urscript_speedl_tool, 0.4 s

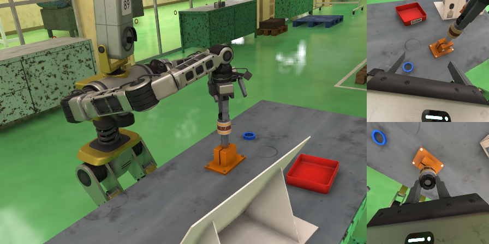R 100 463 1087, 0 100 0, 16 0 -99, 37. L 147 468 1271, 20 67 -72, -96 0 -26, 110. Base. Camera 663, -4 40 91, 100 9 0

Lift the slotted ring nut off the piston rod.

speedl(in_tool([-0.010, 0.007, -0.054, -0.02, 0.05, 0.02]), a=5) # right
rq_move(192) # right
speedl(in_tool([0.000, 0.000, 0.000, 0.00, 0.00, 0.00]), a=5) # left
rq_move(0) # left
set_base([0.000, 0.000, 0.000])
